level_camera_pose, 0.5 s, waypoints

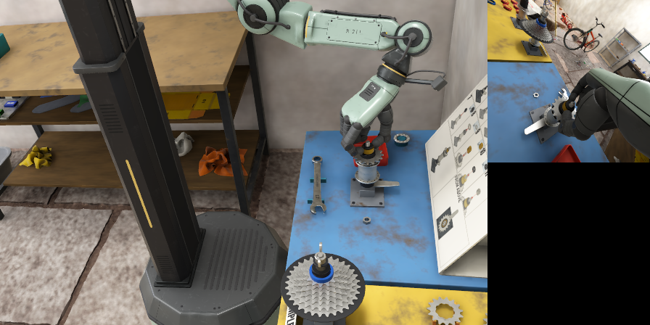R 176 729 906, -4 100 -2, -90 -4 -43, 13, tips 22 33 129, 23 76 131, 8 53 89, -13 48 80. Base. Camera 1679, -9 62 78, 99 14 0
R544682476496600498410496457013t500500500i500500500m500500500r500500500 B500500500

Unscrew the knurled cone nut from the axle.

R544682476498600497454496411000t501513496i502490495m500500492r500500494
